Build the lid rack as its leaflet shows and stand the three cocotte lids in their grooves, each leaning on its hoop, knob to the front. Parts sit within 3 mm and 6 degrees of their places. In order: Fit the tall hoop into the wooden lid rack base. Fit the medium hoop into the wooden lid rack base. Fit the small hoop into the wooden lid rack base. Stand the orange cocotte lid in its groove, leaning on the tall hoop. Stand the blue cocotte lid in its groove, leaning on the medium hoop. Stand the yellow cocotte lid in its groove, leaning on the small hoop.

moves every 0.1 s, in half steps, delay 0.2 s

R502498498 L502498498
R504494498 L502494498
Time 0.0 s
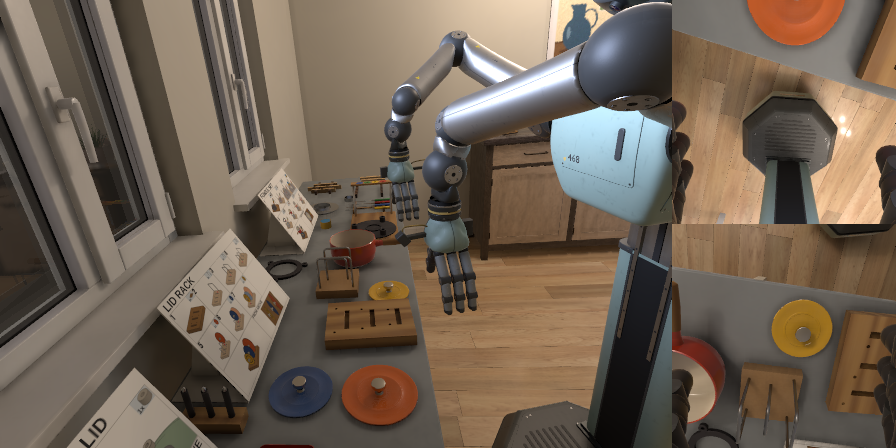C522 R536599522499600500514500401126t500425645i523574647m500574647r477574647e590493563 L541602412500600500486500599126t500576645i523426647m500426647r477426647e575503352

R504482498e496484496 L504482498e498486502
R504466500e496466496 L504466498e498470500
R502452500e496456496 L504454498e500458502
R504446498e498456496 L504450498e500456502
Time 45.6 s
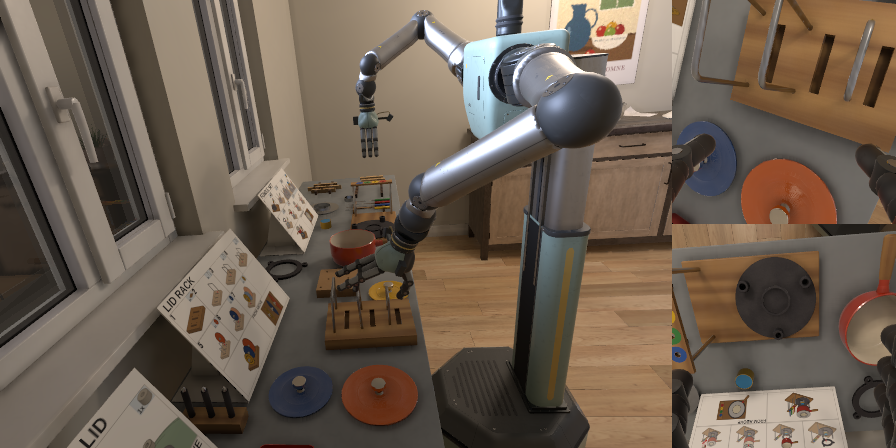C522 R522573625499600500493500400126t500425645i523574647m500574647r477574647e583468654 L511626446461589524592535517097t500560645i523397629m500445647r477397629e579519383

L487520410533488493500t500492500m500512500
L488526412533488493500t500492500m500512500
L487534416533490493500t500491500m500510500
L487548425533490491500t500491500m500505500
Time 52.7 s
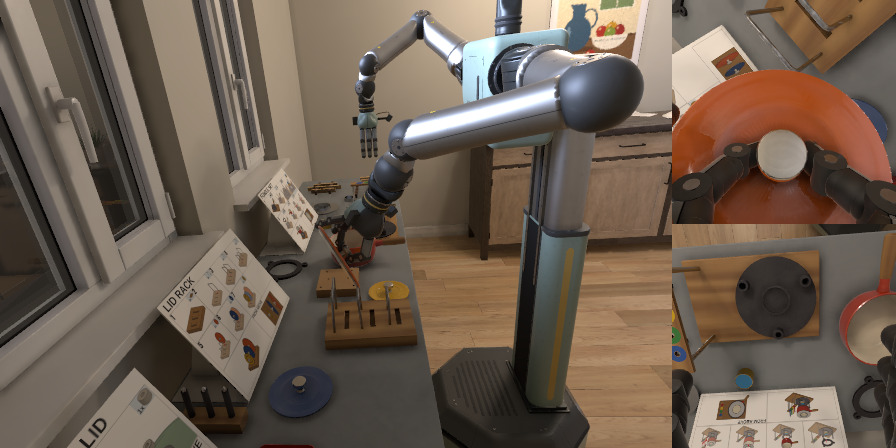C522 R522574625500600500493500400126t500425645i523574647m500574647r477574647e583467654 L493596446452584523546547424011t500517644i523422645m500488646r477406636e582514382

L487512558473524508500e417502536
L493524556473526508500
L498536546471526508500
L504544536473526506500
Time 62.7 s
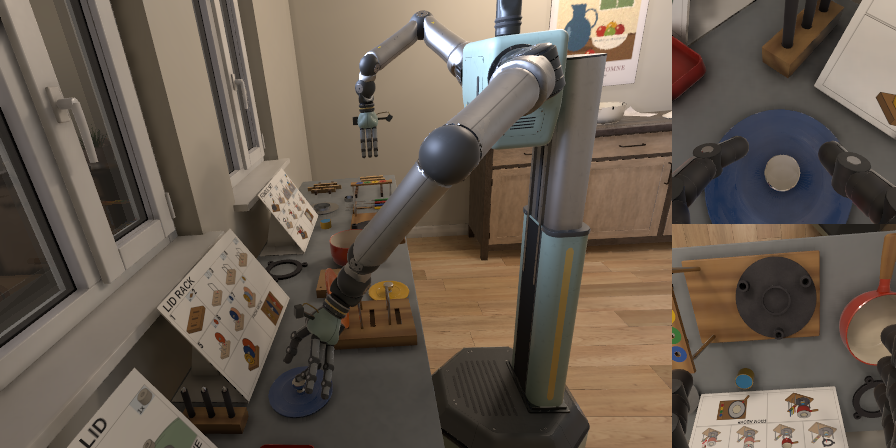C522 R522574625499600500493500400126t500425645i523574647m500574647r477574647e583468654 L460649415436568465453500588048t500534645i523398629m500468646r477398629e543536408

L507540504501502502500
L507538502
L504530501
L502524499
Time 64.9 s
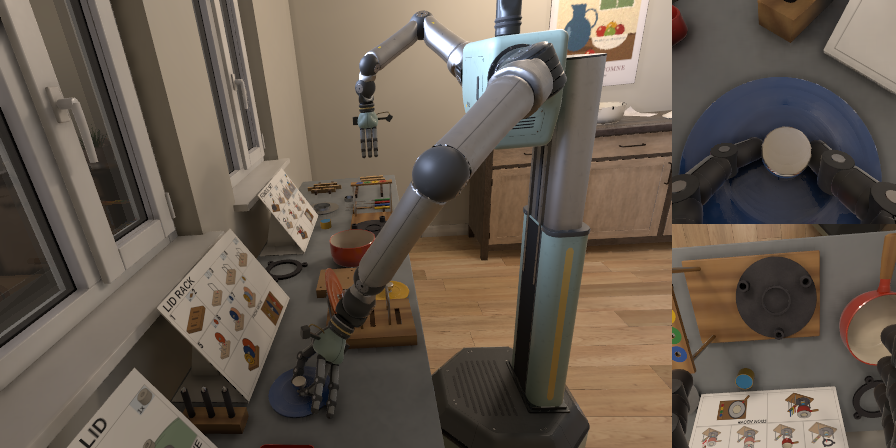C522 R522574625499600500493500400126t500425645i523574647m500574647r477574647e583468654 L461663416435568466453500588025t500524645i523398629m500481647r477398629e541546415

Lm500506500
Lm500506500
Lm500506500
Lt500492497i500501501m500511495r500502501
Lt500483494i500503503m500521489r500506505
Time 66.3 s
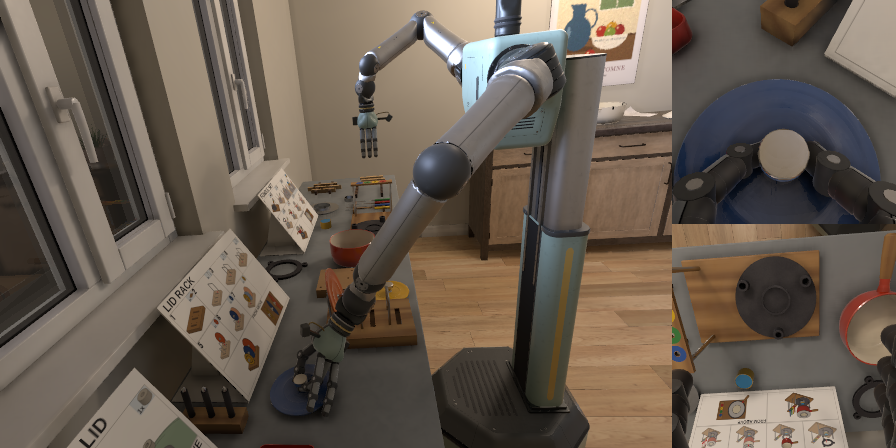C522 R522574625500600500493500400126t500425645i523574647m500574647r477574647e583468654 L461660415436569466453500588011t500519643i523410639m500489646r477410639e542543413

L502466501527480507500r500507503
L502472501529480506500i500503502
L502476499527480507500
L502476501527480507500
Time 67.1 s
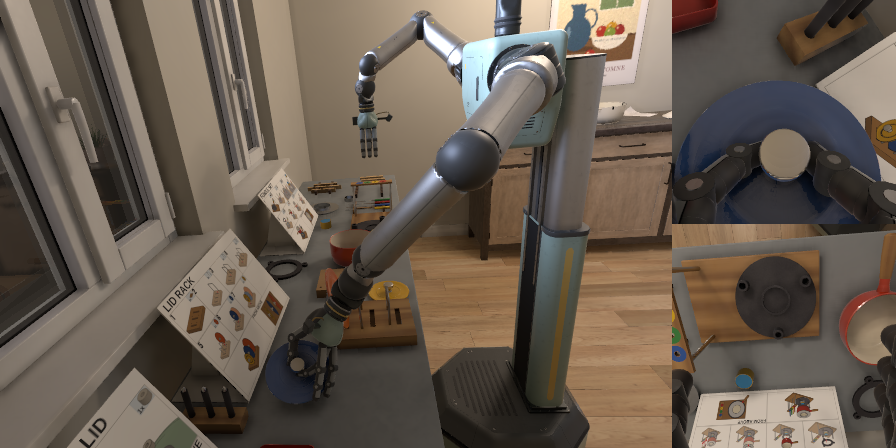C522 R522574625500600500493500400126t500425645i523574647m500574647r477574647e583468654 L461650415437574476433464565012t500519644i523417643m500489646r477418642e550537402

L507476502528478503500i500506503
L505474503528478503500
L505474503528478503500
L505476505526478503500
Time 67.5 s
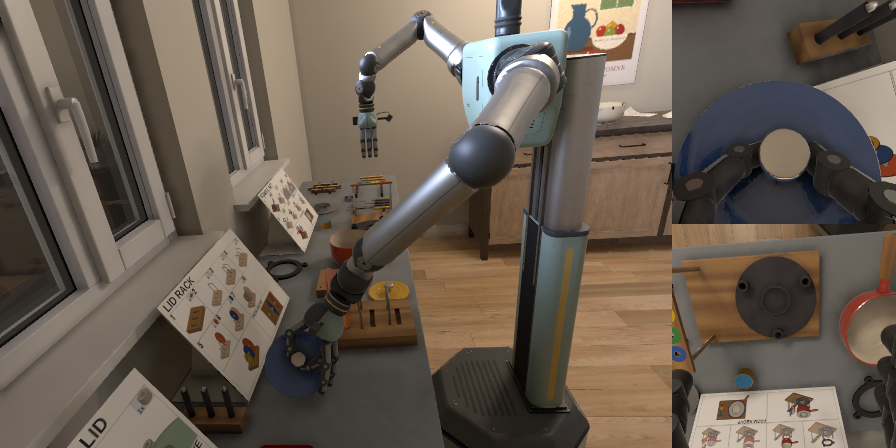C522 R522574625499600500493500400126t500425645i523574647m500574647r477574647e583468654 L462646416438577482425450544012t500519644i523419644m500489646r477418642e554535399

L507476502526478503500
L507476502527478501500
L505474503527478501500
L505476503521482500500
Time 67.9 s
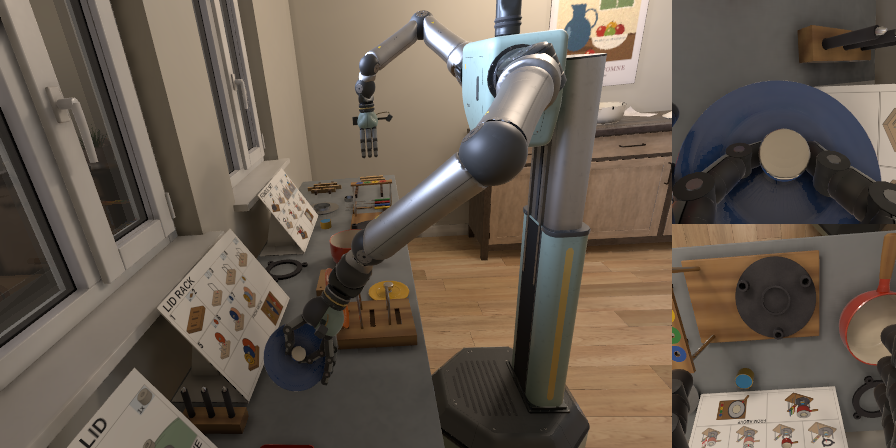C522 R522574625500600500493500400126t500425645i523574647m500574647r477574647e583468654 L462642416440579487421442519012t500519644i523422645m500489646r477418642e557534396

L505484503515488500500
L504488501508494500500
hold
hold
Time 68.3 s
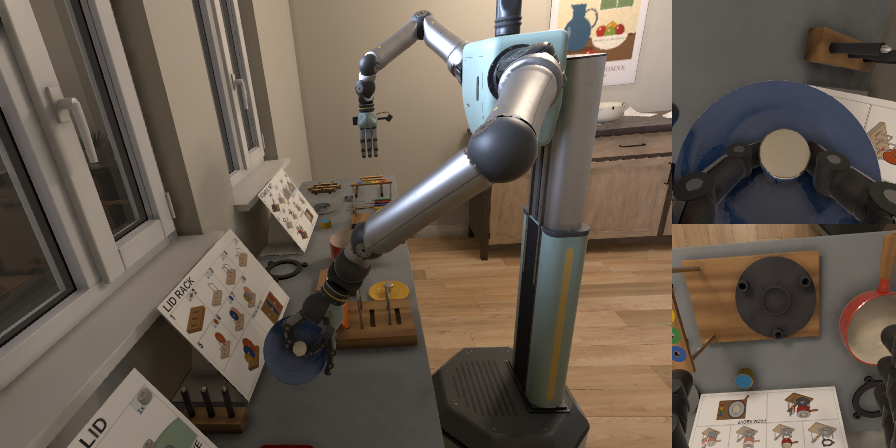C522 R522574625499600500493500400126t500425645i523574647m500574647r477574647e583468654 L463638416441580492419441499012t500519644i523422645m500489646r477418642e559532394

hold
hold
L503492503
hold
L503492503
L503492503
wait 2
B500499500
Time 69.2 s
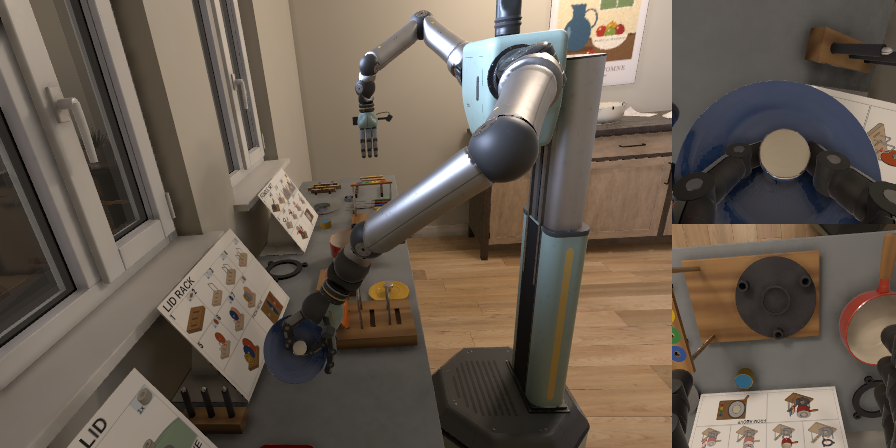C522 R522574625499600500493500400126t500425645i523574647m500574647r477574647e583468654 L463638417442581492419441498012t500519644i523422645m500489646r477418642e560532394

B497494504
B492485511
L505490505501500502500 B487474519
B482464526
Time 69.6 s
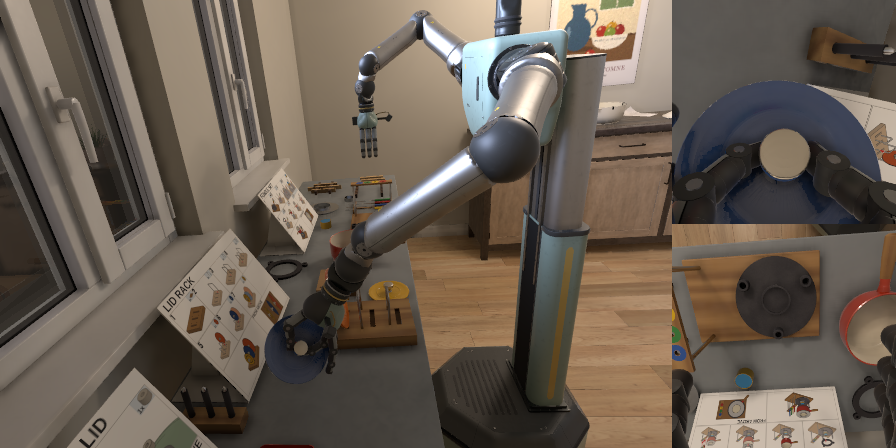C522 R521574625500600500493500400126t500425645i523574647m500574647r477574647e583468655 L464639416442581492419441497012t500519644i523422645m500489646r477418642e561532394

L508486508 B478455533
B475449537
B473445540
B472443542
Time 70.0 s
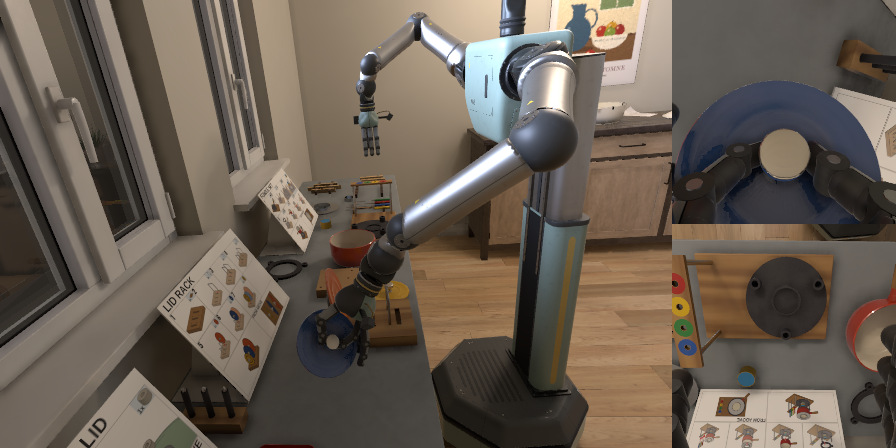C522 R523574633499600500502500400126t500425645i523574647m500574647r477574647e582468666 L484638420442580487420441490012t500519644i523422645m500489646r477418642e579532404

B473443542
B474445541
B476449538
B478455533
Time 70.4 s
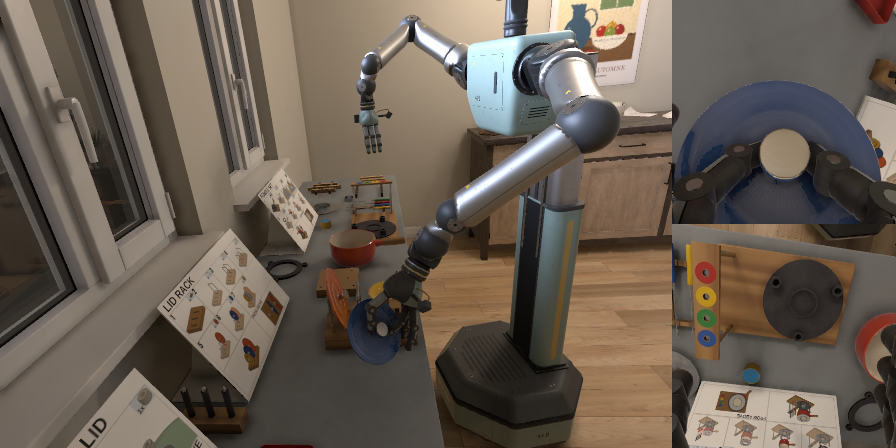C522 R524574643499600500515500401126t500425645i523574647m500574647r477574647e578468683 L512638427444580480422441480012t500519644i523422645m500489646r477418642e608532423

B482463527
B486473520
B492484512
hold
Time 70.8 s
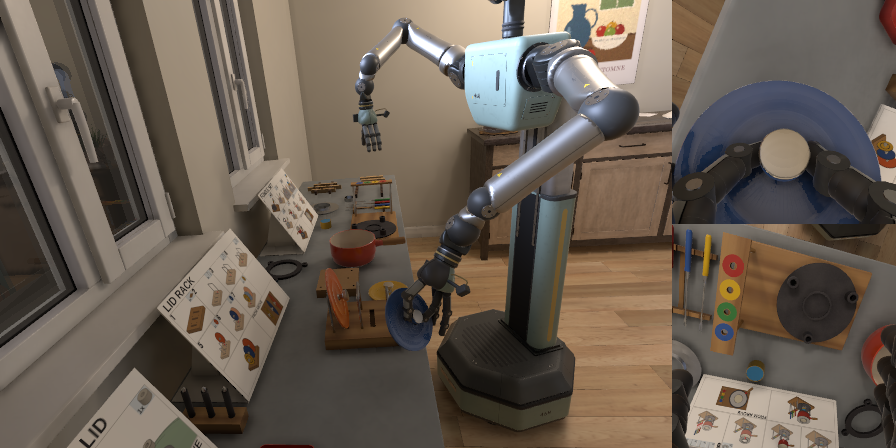C522 R523574652500600499524499403126t500425645i523574647m500574647r477574647e572468697 L532637436446580474424441473012t500519644i523422645m500489646r477418642e629532442

hold
hold
hold
hold
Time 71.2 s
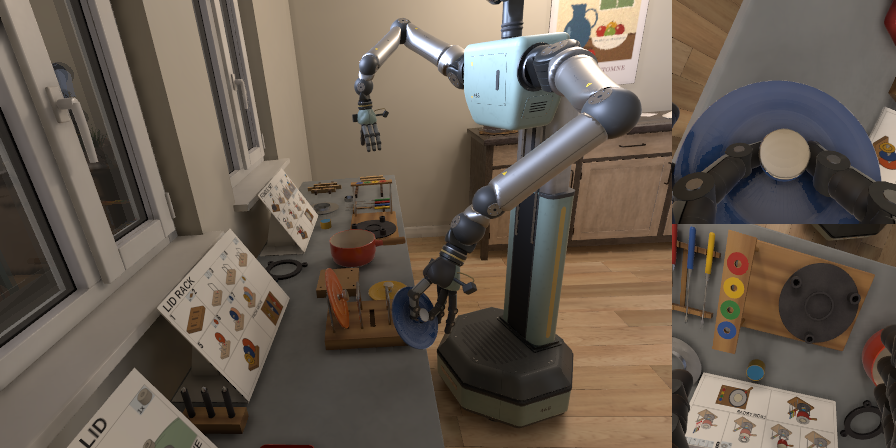C522 R522574652500600500525500403126t500425645i523574647m500574647r477574647e571468699 L534638436447581474425441471012t500519644i523422645m500489646r477418642e633532446

hold
hold
hold
hold
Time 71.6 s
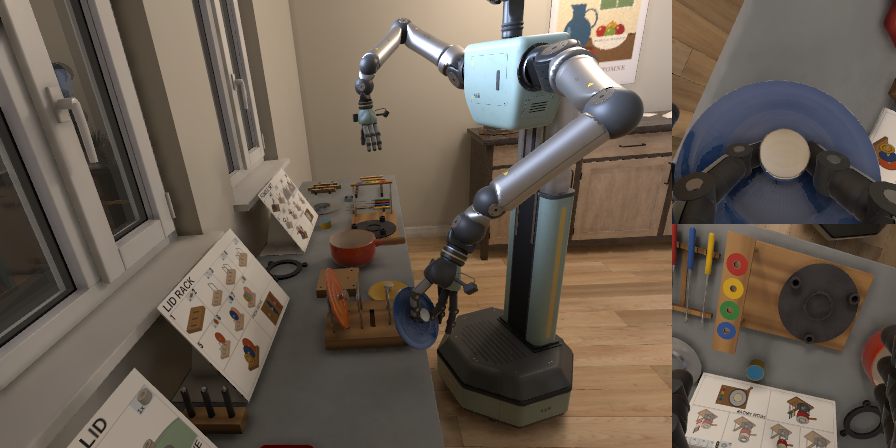C522 R523574652499600500525500403126t500425645i523574647m500574647r477574647e571468699 L535638436447580474425441472012t500519644i523422645m500489646r477418642e634532446

hold
L498480508506496502500
L491466518512490505500
L483452525518482507500
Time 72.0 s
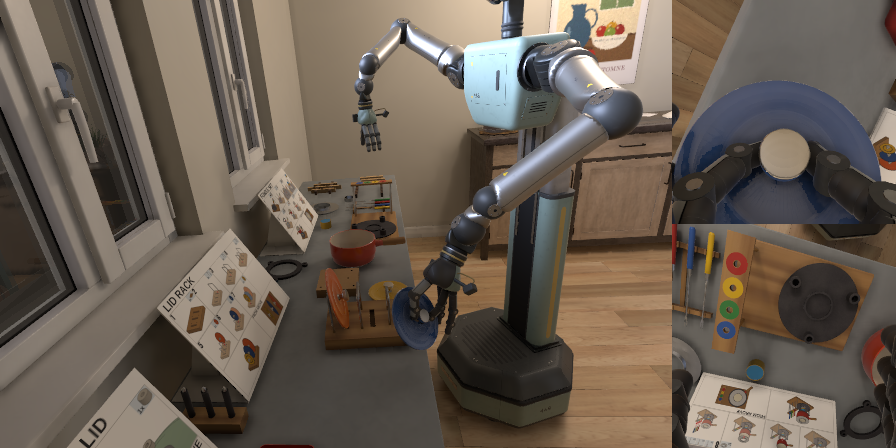C522 R523574652500600500525500403126t500425645i523574647m500574647r477574647e571468699 L534638436447581474425441471012t500519644i523422645m500489646r477418642e634532446

L480446529522478505500
L474438531526478505500t500484494m500529483
L474440531526476505500
L476440531526476505500
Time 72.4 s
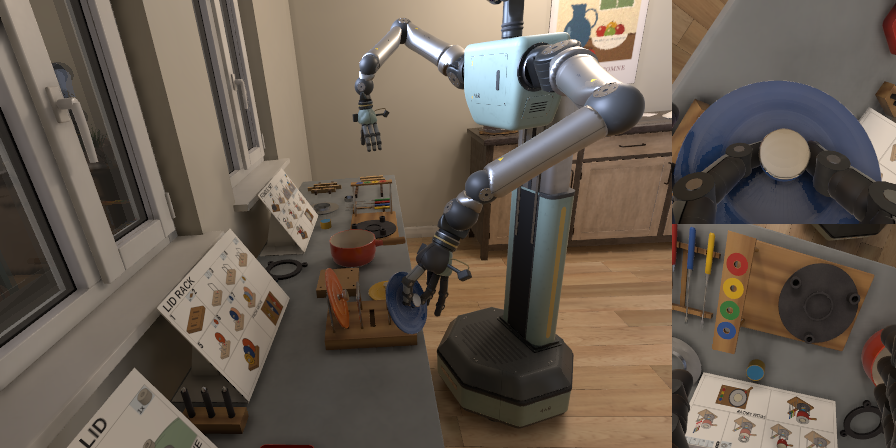C522 R523574652500600500525500403126t500425645i523574647m500574647r477574647e571468699 L530629441447582478432444453012t500519644i523422645m500489646r477418642e634530445

L476440533526476505500
L472440534524476505500
L472448538524476505500
L470454540526476505500
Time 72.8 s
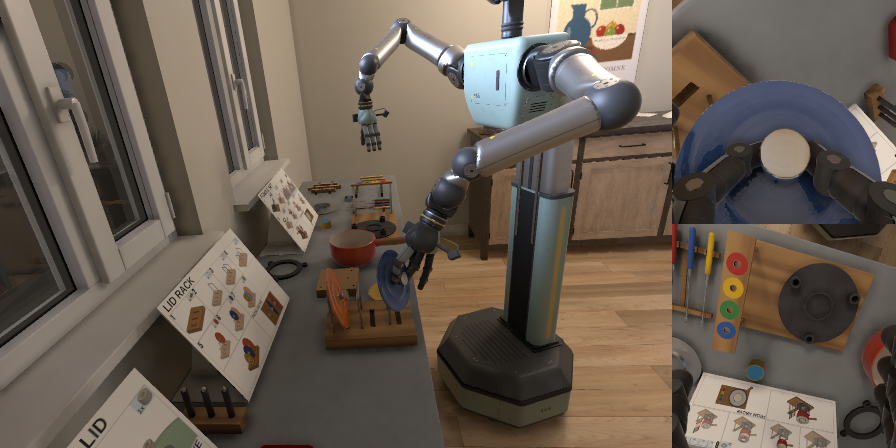C522 R523574652500600500525500403126t500425645i523574647m500574647r477574647e571468699 L524617448447584484446453431012t500519644i523422645m500489646r477418642e632527445

L467462544526476503500
L465478550526476503500
L465496552524476501500
L469516548524476501500
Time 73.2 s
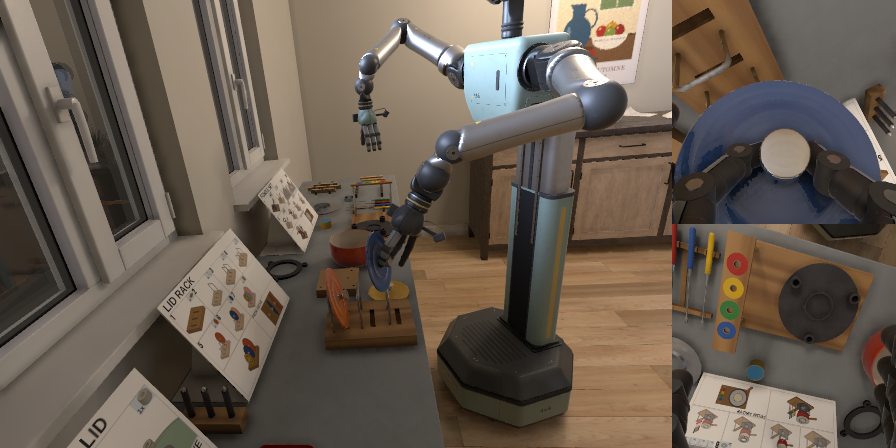C522 R523574652500600500525500403126t500425645i523574647m500574647r477574647e571468699 L516609457447585490462466414012t500519644i523422645m500489646r477418642e626527446

L473526547524476503500e461520520
L486542533524476501500
L493550522524476501500
L501560510524476499500
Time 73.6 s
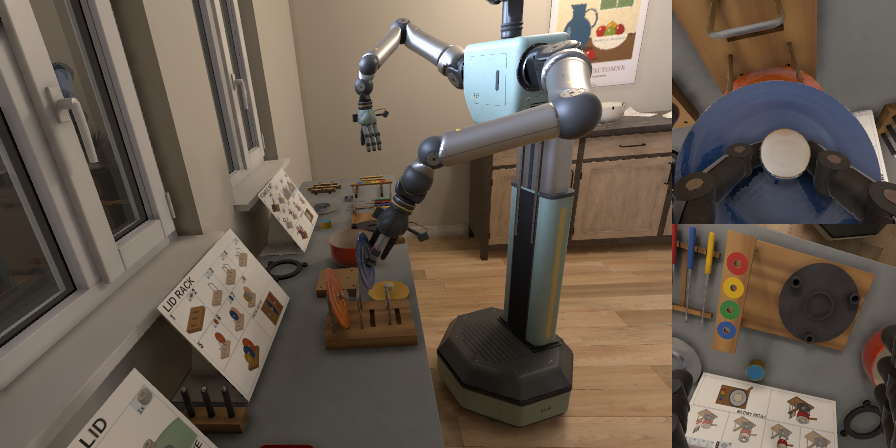C522 R523574652500600500525500403126t500425645i523574647m500574647r477574647e571468699 L509615467448585496479483404012t500519644i523422645m500489646r477418642e618531450

L502564504522478501500
L504560500512488501500
L504552500
L504524500
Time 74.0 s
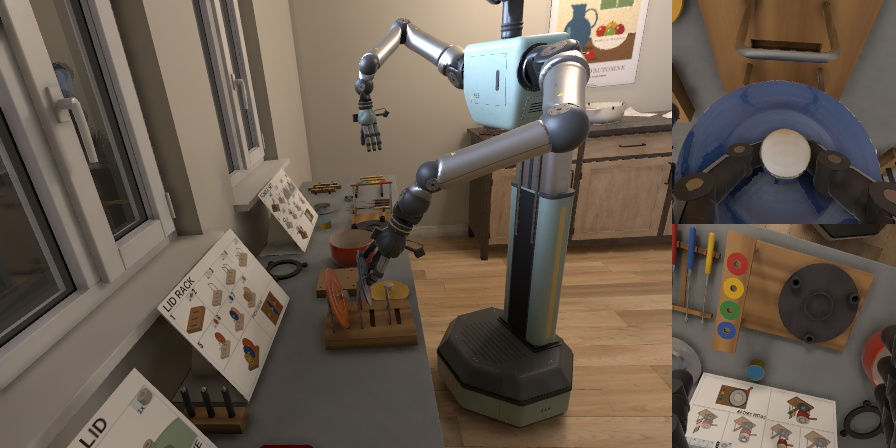C522 R523574652500600500525500403126t500425645i523574647m500574647r477574647e571468700 L508630469449586502496499400012t500519644i523422645m500489646r477418643e615539454

L506504502
hold
L504492500500500502500
hold
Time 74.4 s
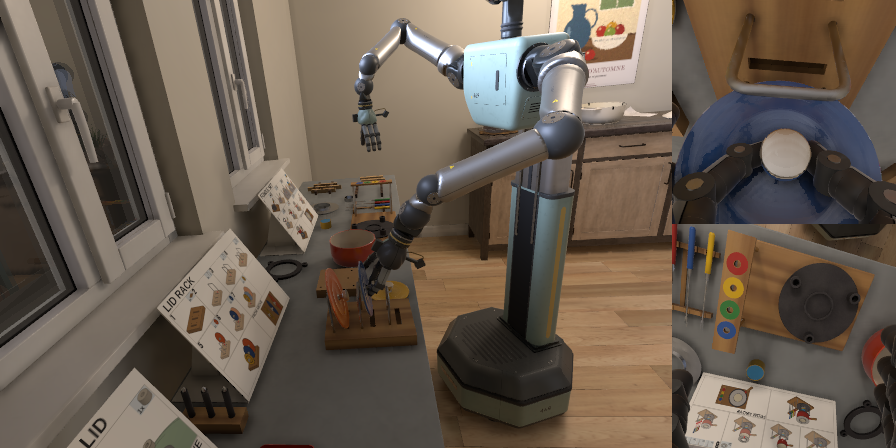C522 R523574652500600500525500403126t500425645i523574647m500574647r477574647e571468700 L508636469449586502496500400012t500519644i523422645m500489646r477418643e614542456

L502494502
L500504504498498496500
L498514504498496492500
L498518504498496492500
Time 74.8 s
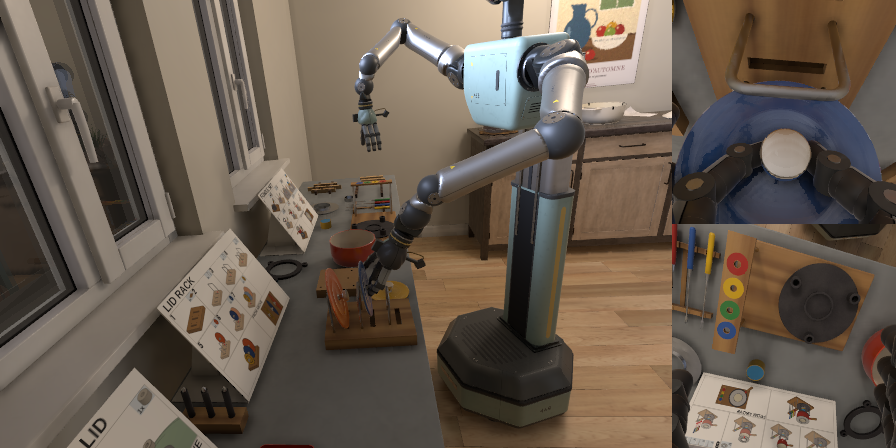C522 R523574652500600500525500403126t500425645i523574647m500574647r477574647e571468700 L508636469449586502496500400012t500519644i523422645m500489646r477418643e614543456

L500516504498498494500
L500512502498498496500
L502508500500498496500
L504504502500500494500
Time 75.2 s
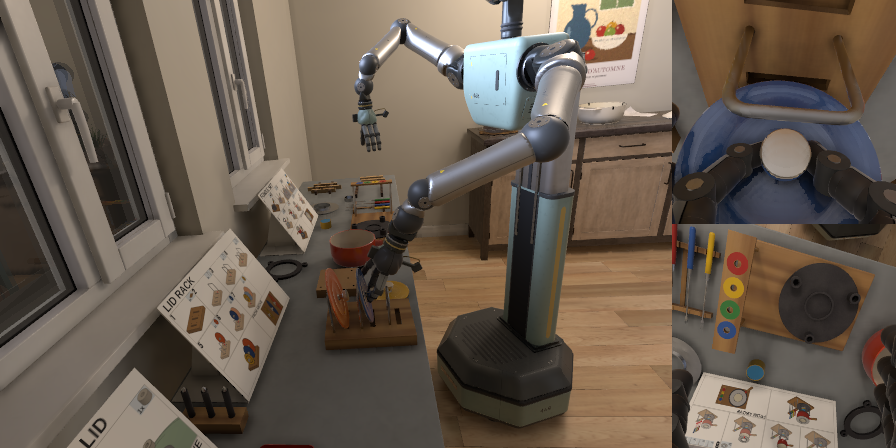C522 R522574652500600500525500403126t500425645i523574647m500574647r477574647e571468699 L507641470455589500499499400012t500519644i523422645m500489646r477418643e609544460

L504502502498500494500
hold
hold
L506492500500500500500
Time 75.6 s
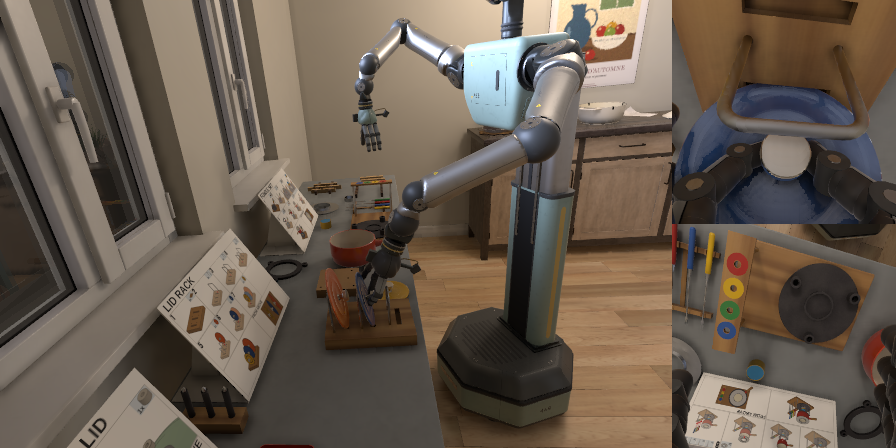C522 R523574652500600500525500403126t500425645i523574647m500574647r477574647e571468700 L507644470459591499499499400012t500519644i523422645m500489646r477418643e605545462

hold
hold
hold
hold
L504494500
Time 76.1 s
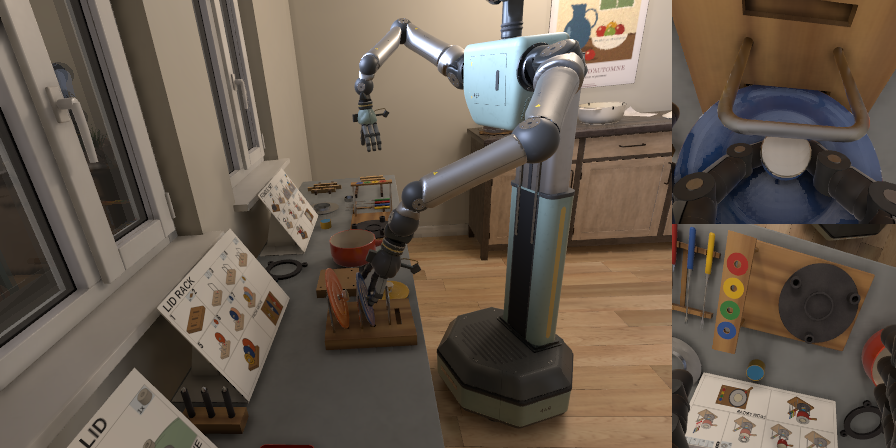C522 R523574652500600500525500403126t500425645i523574647m500574647r477574647e571468700 L507644470459591499499499400012t500519644i523422645m500489646r477418643e605545462

L506494498
hold
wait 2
L502498500t500491497m500515493r500502501
Lt500499500m500501500r500500501
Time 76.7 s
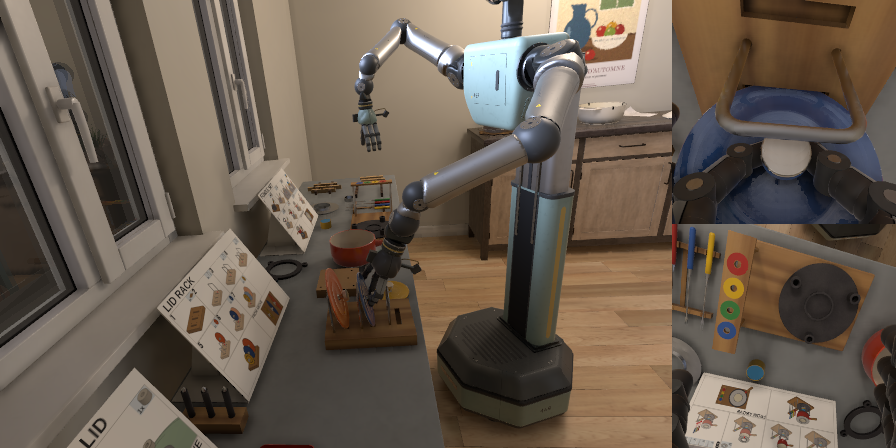C522 R523574652500600500525500403126t500425645i523574647m500574647r477574647e571468700 L508644469459591499499499400012t500519644i523422645m500489646r477418643e605545462

Lt500501500m500499500r500501500
Lt500501500r500501500
Lt500501500m500499500r500501500
Lt500501500m500499500
Lt500505500i500498499m500494500r500499500
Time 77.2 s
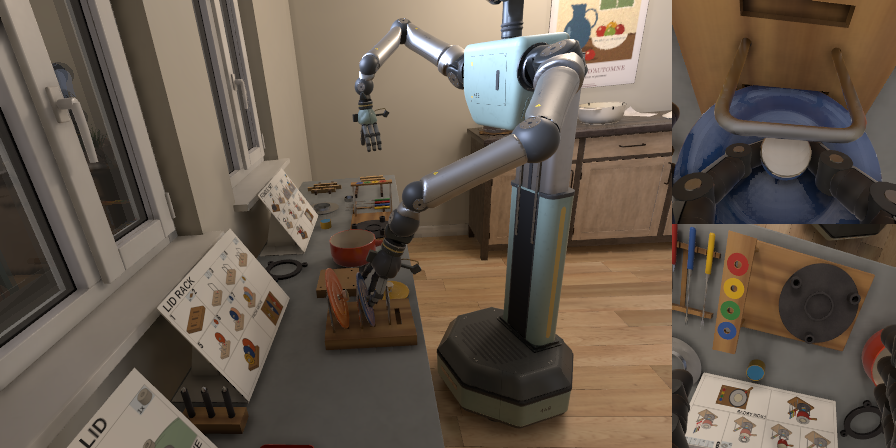C522 R523574652500600500525500403126t500425645i523574647m500574647r477574647e571468699 L507644469459591499499498400015t500521644i523422645m500488646r477418642e605545462

Lt500510500i500487493m500485500r500491495
Lt500515500i500486492m500479500r500487492
L504498500i500486492m500480499r500485490
Lt500507500i500487491m500491500r500489492
Lt500502500i500490492m500499500r500493495
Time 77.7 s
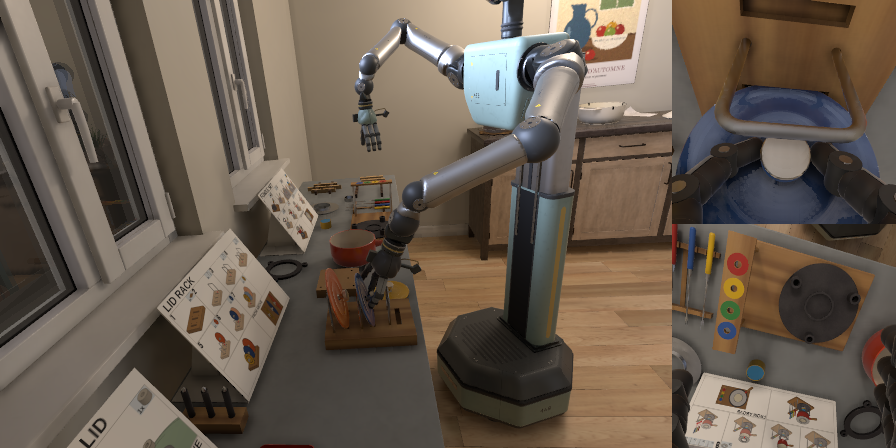C522 R523574652500600500525500403126t500425645i523574647m500574647r477574647e571468699 L508644469459591499499498400036t500530645i523413640m500475646r477410638e605545462

L508486500t500499500m500502501r500496497
L518462501t500498500i500496496
L526444501i500497498
L528442500
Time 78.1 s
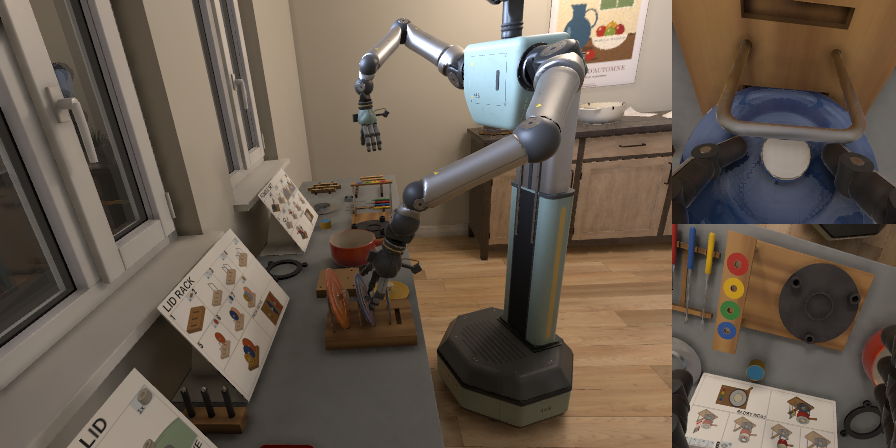C522 R523574652500600500525500403126t500425645i523574647m500574647r477574647e571468699 L508643469459591499499498400051t500536645i523402633m500467646r477398630e606545462

L526446499496506500500i500496496
L520454501488514499500e509470484
L518464505482520499500i500498498
L516468509478526499500
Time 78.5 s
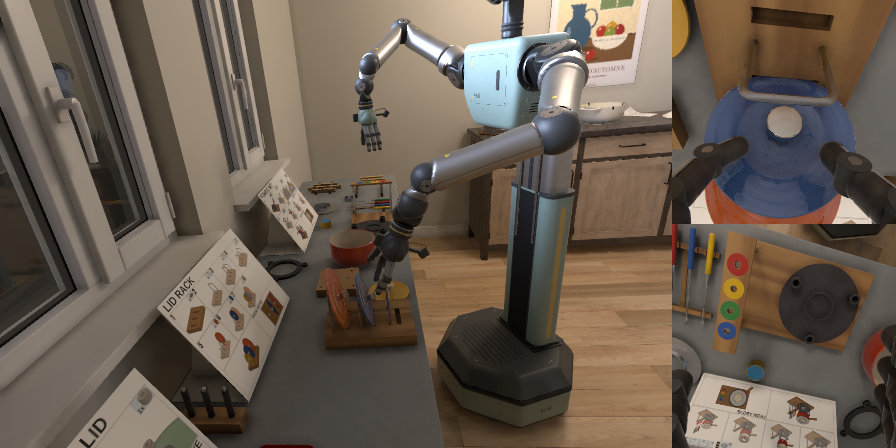C522 R523574652500600500525500403126t500425645i523574647m500574647r477574647e571468699 L513631469459591498497497400049t500534645i523399631m500467647r477397629e612539455

L517474515476528499500
L517476521476528499500
L517480525476528497500
L517484527476528497500
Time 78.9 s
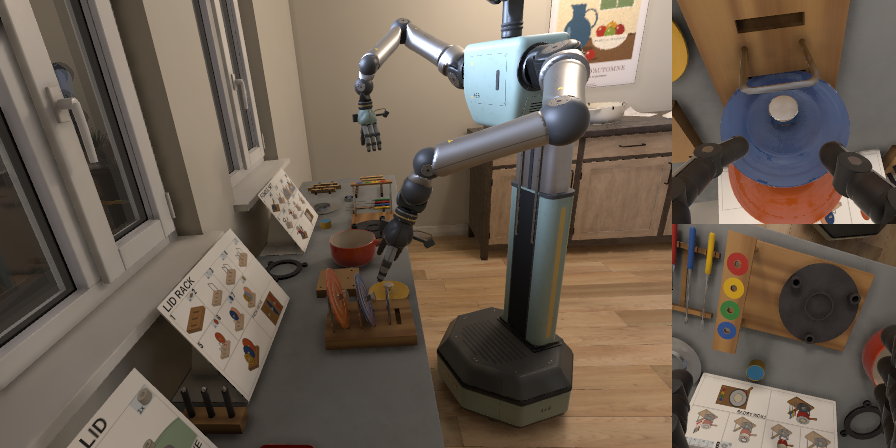C522 R523574652500600500525500403126t500425645i523574647m500574647r477574647e571468699 L517625471458591492479482404049t500534645i523397629m500468647r477397629e614534453

L514488531476526497500
L512492533476526497500
L510496535476528495500
L508500535476526495500
